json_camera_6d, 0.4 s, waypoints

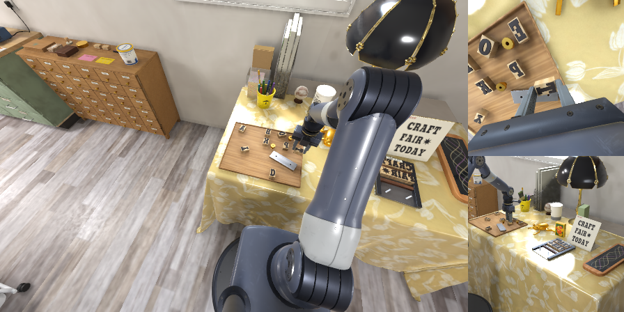R 307 -33 826, 0 55 84, 90 37 -24, 41. Base. Camera 751, 0 -56 -83
{"arm": {"position": [0.307, -0.033, 0.826], "rotation": [0.441, -0.749, 0.495, 0.898, 0.370, -0.239], "gripper": 0.041}, "base": [0.000, 0.000, 0.000]}

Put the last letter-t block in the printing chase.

{"arm": {"position": [0.423, 0.008, 0.799], "rotation": [0.008, -0.836, 0.549, 1.000, 0.006, -0.005], "gripper": 0.035}, "base": [0.000, 0.000, 0.000]}
